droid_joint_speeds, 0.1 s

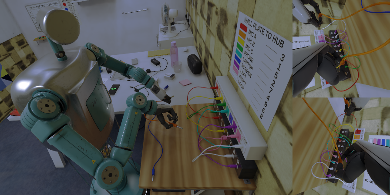R joints 44 22 -54 121 10 -90 -10, 488 -89 194, 50 -43 -76, 56 82 -9, 2, tips 18 34 106, 18 58 108, 6 45 63. L joints 36 35 -50 128 13 -81 -11, 467 146 166, 52 40 -75, -52 85 9, 2, tips 18 -35 106, 19 -58 108, 7 -44 63. Torso joints 354. Base. Camera 485 -621 778, -15 78 -60, 99 7 -15

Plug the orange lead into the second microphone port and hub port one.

[0.40, -0.04, 0.03, -0.45, 0.96, 0.60, -0.91, 1.00, 0.000, 0.000, 0.000, 0.000, 0.000, 0.000, 0.000, 0.000, 0.000, 0.32, 0.20, -0.02, -0.24, 0.97, 0.65, -0.89, 1.00, 0.000, 0.000, 0.000, 0.000, 0.000, 0.000, 0.000, 0.000, 0.000, 0.000, 0.000, 0.000, 0.00]
